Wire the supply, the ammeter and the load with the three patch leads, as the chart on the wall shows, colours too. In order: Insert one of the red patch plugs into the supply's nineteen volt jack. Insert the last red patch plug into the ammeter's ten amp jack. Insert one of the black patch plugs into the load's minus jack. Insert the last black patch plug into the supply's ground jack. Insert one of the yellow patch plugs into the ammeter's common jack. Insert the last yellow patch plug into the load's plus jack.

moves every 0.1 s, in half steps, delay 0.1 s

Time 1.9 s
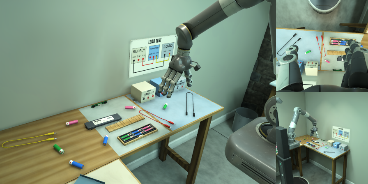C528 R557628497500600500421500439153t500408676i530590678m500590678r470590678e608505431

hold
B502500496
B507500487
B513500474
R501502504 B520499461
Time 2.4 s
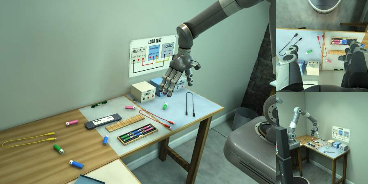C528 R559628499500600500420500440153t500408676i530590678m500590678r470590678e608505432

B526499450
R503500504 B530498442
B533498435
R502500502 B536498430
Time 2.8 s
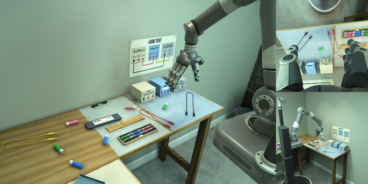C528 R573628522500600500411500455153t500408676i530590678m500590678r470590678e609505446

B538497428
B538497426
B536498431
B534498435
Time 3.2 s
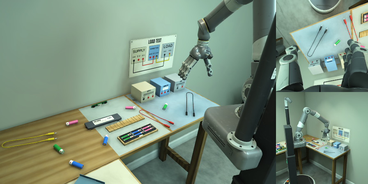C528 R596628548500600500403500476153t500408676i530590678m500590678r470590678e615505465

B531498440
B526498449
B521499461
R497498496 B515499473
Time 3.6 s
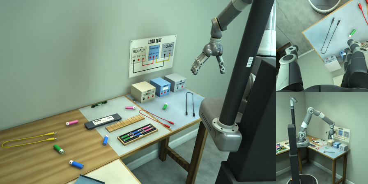C528 R618628564500600500400500494153t500408676i530590678m500590678r470590678e622505480

B508499485
R498500498
hold
hold
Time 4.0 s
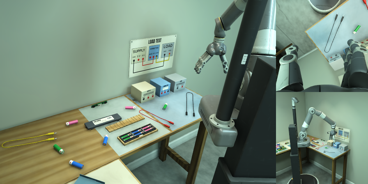C528 R622628567500600500400500497153t500408676i530590678m500590678r470590678e625505484

hold
hold
Ri500505498r500505498
Ri500516492r500516492
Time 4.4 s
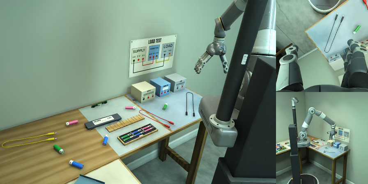C528 R622628567500600500400500497153t500408676i530590678m500590678r470590678e624505484

Ri500522488r500522488
Ri500523486r500523486
Ri500516489r500516489
Ri500513490r500513490
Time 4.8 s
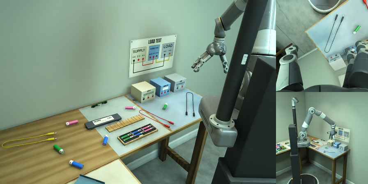C528 R622628567500600500400500498153t500407676i530613666m500590678r470613666e625505484

Ri500509493r500509493
R498500500
R498500498t500504500m500497500
R491506491500508502500t500512500i500501499m500489500r500501499
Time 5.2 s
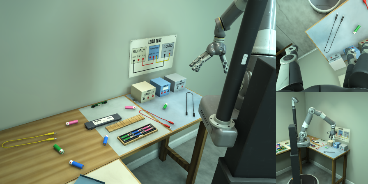C528 R622628567500600500400500498153t500407676i530624658m500590678r470624658e624505484

R479514481501520504500m500488500
R467524468501532506500t500510499m500489499
R456532460501540508500t500508499m500490499
R451536452501544508500t500508500m500489500
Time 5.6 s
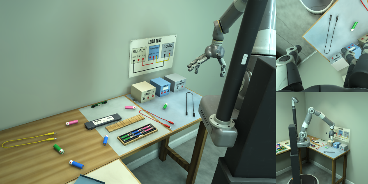C528 R616632562497600501401496516133t500420676i530625657m500576678r470625657e623505482

R449536451503548506500t500507500m500488500
R446536449503548506500t500507500m500488500
R446536449501548504500t500507500m500488500
R449538451500548502500t500507500m500488500
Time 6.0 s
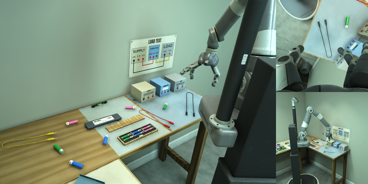C528 R606639552493600504412492547114t500427676i530625657m500564678r470625657e620503478

R447538451500550502500t500508500m500488500
R446536449502550502500t500509500m500488498
R446536449502548502500t500509500m500488493
R445538451500548502500t500510499m500488487
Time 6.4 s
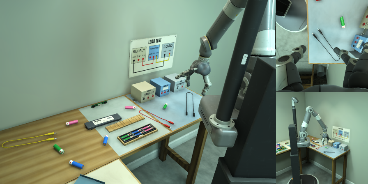C528 R592649540495600508440491579089t500436676i530625657m500548677r470625657e615503476

R445538451500550502500t500510499m500487484
R447538451500550500500t500510500m500489489
R446538449500548500500t500509498m500489494
R444538449502548502500t500512491m500490498
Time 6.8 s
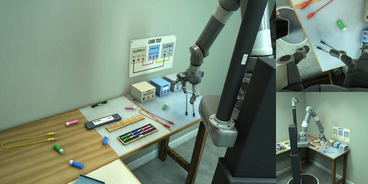C528 R580658529498600509474491596062t500447676i530625657m500532661r470625657e606504476

R445538451502550502500t500512487m500487499
R447536451500550500500t500513484m500493500
R447536451500550500500t500512489m500495500
R445538451500548502500t500509494m500497500
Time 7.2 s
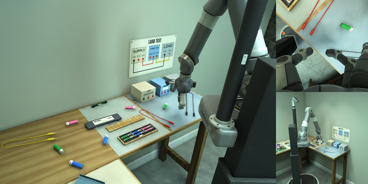C528 R568666518502599510512490599035t500463662i530625657m500521660r470625657e591508475

R444538449500548502500t500507498m500497500
R447536451500548500500t500505500
R451534454500544500500t500505500
R461528463500536500500t500507500
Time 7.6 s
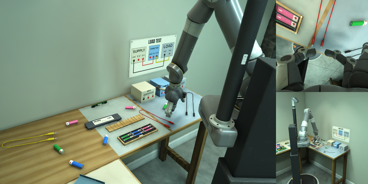C528 R556675507506599509547489587024t500471658i530625657m500518660r470625657e574514469

R472520474500526502500t500506500
R484510486500514502500t500505500
Rt500505500
Rt500500499m500498500
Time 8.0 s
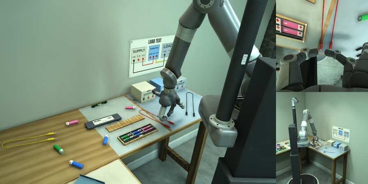C528 R551678503507599509562489578018t500476658i530625657m500518660r470625657e566518464

Rt500501499i500495504m500497499r500495504
Ri500500501m500499500r500500501
Rt500502500i500497503m500498499r500497503
Rt500502501i500503498m500502501r500503498
hold
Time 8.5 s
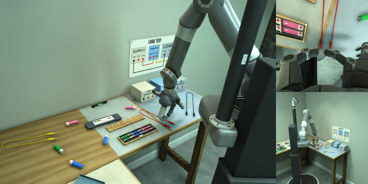C528 R551678503506599508561489578015t500478657i530623658m500516660r470623658e566518465

hold
R504518501t500501500m500501500
R506536503500502500500
R506546503500504500500
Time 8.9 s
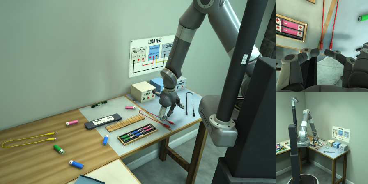C528 R551680503506599508561489578015t500480658i530625657m500517660r470625657e565519466

R505546503
R504542501
R502536500
R502520500
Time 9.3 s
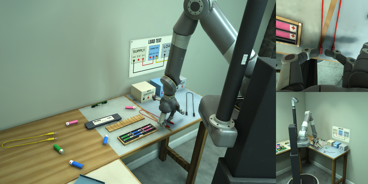C528 R552690503507599508563489577014t500480658i530625657m500517660r470625657e559526472

R500506500
hold
hold
hold
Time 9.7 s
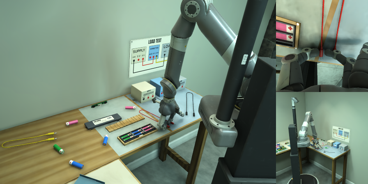C528 R552693503507599508563489577014t500480658i530625657m500517660r470625657e558529474

R500502500
R502506500
R500508500
R500506500
R500500500 B500500500
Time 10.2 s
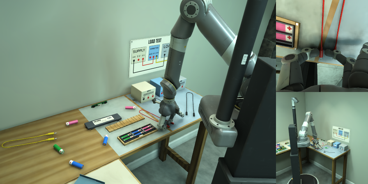C528 R552694503507599508563489577014t500480657i530625657m500517660r470625657e557529475

hold
hold
hold
hold
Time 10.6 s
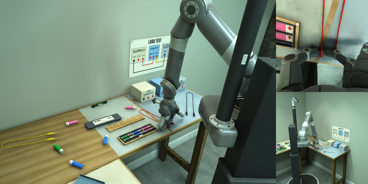C528 R552694503507599508563489577014t500481657i530625657m500517660r470625657e557529475

hold
R500498502t500500501
R500496502500502500500t500504501m500496500
Rt500505500m500495500
Rt500505500m500495500
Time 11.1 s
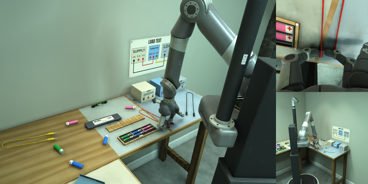C528 R552693503507599508563489577013t500481658i530625657m500517660r470625657e557529475

Rt500504500m500495500
Rt500499500m500495500
Rt500500499i500499501m500497498r500499501
Rt500502498i500496503m500496497r500496503
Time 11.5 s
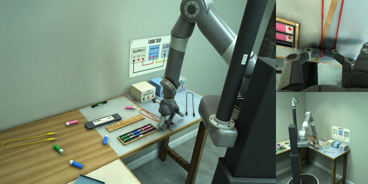C528 R552693503507599508563489577005t500485658i530625657m500513661r470625657e557529474

Ri500494505r500494505
R500500500t500504498i500493506m500495498r500493506
R500494500i500492506r500492506
R500488500t500505498i500492506m500494497r500492506
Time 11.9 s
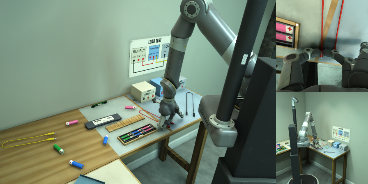C528 R552693503507599508563489577005t500484658i530621660m500512660r470621660e557529474

R500482500t500505497i500492506m500493496r500492506
R502476500i500492505m500492496r500492505
R502472500i500492505r500492505
R500474500i500492505r500492505
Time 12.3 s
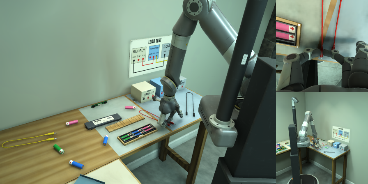C528 R552689503507599508563489577004t500484658i530611668m500512660r470611668e560526472

R500484500i500492505r500492505
hold
hold
hold
